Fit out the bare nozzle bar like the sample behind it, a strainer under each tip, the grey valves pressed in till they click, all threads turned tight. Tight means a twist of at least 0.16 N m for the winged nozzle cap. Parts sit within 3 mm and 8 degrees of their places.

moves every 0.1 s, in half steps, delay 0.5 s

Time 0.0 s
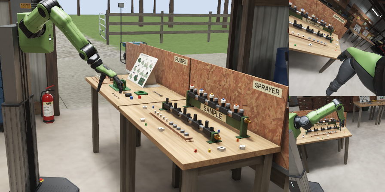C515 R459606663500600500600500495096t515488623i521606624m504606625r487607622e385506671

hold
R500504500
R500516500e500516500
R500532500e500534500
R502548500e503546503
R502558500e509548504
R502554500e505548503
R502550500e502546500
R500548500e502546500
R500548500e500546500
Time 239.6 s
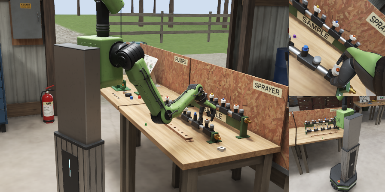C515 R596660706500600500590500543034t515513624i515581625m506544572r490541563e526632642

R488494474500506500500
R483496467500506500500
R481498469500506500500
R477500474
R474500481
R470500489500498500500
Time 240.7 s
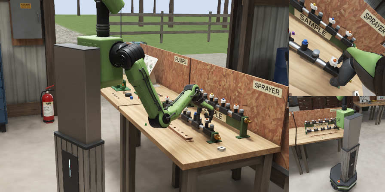C515 R589659697500600500592500538036t515512624i514584625m506544574r490541566e522635633

R506502536500490500500
R517502531i501501501
R525500525i501502501
R529502515500502500500i501504501
R532502504500506500500i500505500
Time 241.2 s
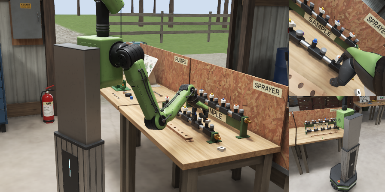C515 R583659700500600500589500546034t515512624i515579625m506544574r490541566e518636636

R532500493500510500500i500505500
R527500484500510500500i499505500
R518500476500510500500
R507500471500510500500
R497500468500510500500i498502499
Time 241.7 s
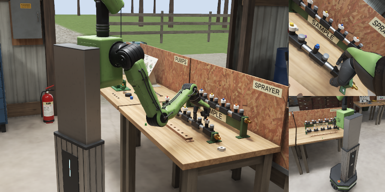C515 R588659706500600500588500548033t515512624i516578626m506544574r490541566e522634641

R487502470
R477502474
R470500480i499497500
R467500490500496500500i500494500
R466500504500492500500i501492500
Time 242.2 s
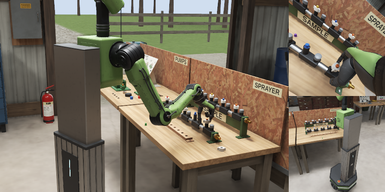C515 R593659702500600500592500540036t515512624i516584626m506544574r490541566e524633637

R467500517500488500500i502491500
R476500529500486500500
R487500538500486500500i502496500
R501500537500490500500i502498501
R512502534500494500500i502500501
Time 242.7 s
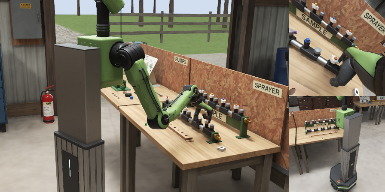C515 R587660696500600500592500540038t515512624i513587625m506544574r490541566e520636632

R523502526i501502501
R528502519500502500500i501504500
R531500508500506500500i500505500
R532500497500508500500i500506500
R528500486500510500500i499506500
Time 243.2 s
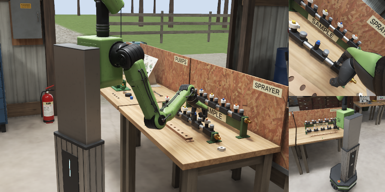C515 R584660703500600500588500548033t515512624i515576625m506544574r490541566e519636638

R522502478500510500500i499506500
R511502472500510500500i498504500
R502500467500510500500i498503500
R491500469
R482500473500504500500
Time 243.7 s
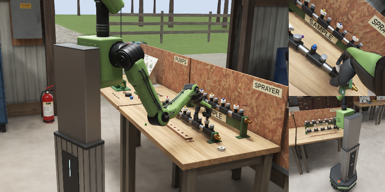C515 R591660706500600500589500545034t515512624i516579625m506544574r490541566e524633641

R476500480i499498500
R474500488500498500500i499495500
R476500496500496500500i500493500
R479500503500494500500i501492500
R482500508500494502500i502489500
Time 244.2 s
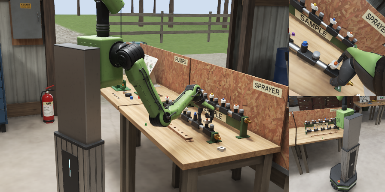C515 R592660699500600500592500539038t515512624i515586625m506544574r490541566e523634635

R481500510500494502500i504487500
Ri504484500
R485498513500496500500i505482500
Ri505480500
Ri506478500
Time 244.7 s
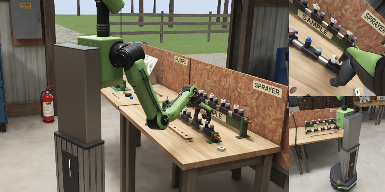C515 R587660697500600500592500540040t515512624i512590625m506544574r490541566e520635632

Ri506477500
Ri506476499
R485500513i506476499
Ri507475498
R485500511i507474498
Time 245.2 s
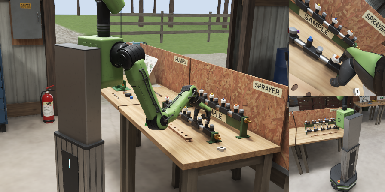C515 R587660696500600500591500541040t515512624i512590624m506544574r490541566e520636632

R495498505500502500500i507474498
R506494499500506500500i506474497
R504480499500506500500i504475497
R498464500500504500500t500502500i501488498
R496452493500508500500t500504500i498501499
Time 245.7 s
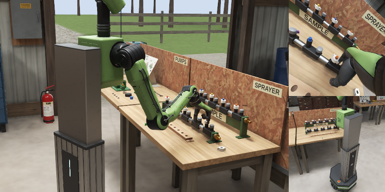C515 R587660696500600500591500541037t515512624i513586625m506544574r490541566e520635632

R501454480500514500500t500504500i497509500
R518476459500522500500t500504500i497511501
R531504440500528500500t500501500i499498500
R536526428500532500500t500505500i500490500m500500498r500500499
R535534424500534500500t500502500i500495500m500499500r500499500
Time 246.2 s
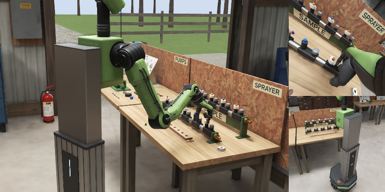C515 R589655696500600500593500536028t515513624i518569624m506544574r490541566e524634633

R533536424500536500500t500505500i500498500m500499500
R532538426500536500500t500499500i500502500m500500501r500500501
R535544424500534500500t500499500
R535548422498532500500
R529552431498526500500
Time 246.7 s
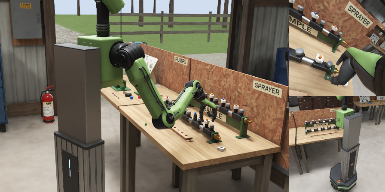C515 R595654682500600500599500513024t515519624i515573625m506544573r490541566e528631621

R524554444500518500500
R515546464
R508534483500500500500
R501520494
hold
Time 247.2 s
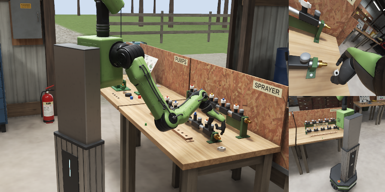C515 R604666662500600500598500482025t515519624i515574625m506543574r490540566e530628610

hold
hold
hold
R504502501502504499500
R506504501507508498500
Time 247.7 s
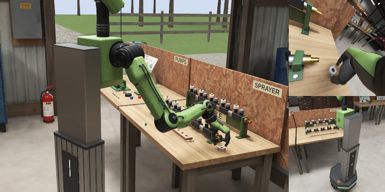C515 R606675656499600500597501477025t515519624i515575625m506543574r490540566e529628608

R504504501514516495500
R502504499518522492500
R503504497520522493500
R500504498520518493500
R500506498518514492500
R500506498516510492500
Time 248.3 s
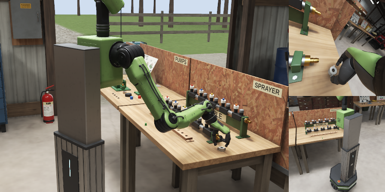C515 R607676656501600503596500473025t515519624i515575625m506543574r490540566e529628608

R499512498514504493500t500505500i500496500m500500499r500500499
R499518498516502492500t500503500i500497500m500501500
R497520495518500492500t500504500i500497500m500501500
R497516495516500492500t500499500i499500500m500500501
R500508500498496500500t500499500
